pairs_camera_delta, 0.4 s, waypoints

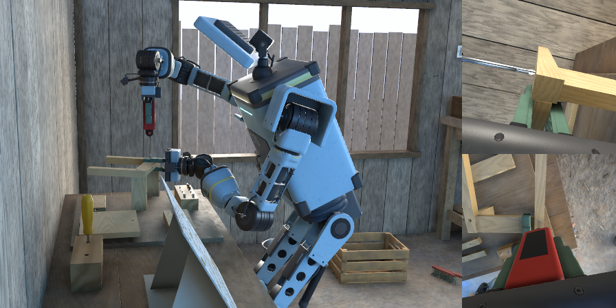R -294 -125 2022, -2 97 22, -13 -23 97, 42. L -303 35 2026, -99 -5 10, -3 98 20, 15. Base. Camera 1405, 2 -98 -21

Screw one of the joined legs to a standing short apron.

R: position x=-5 y=+21 z=+5 rotation rx=-0.4 ry=+1.1 rz=-0.1 grip=-12 | L: position x=-2 y=+28 z=+5 rotation rx=-1.2 ry=+0.0 rz=-2.1 grip=-15
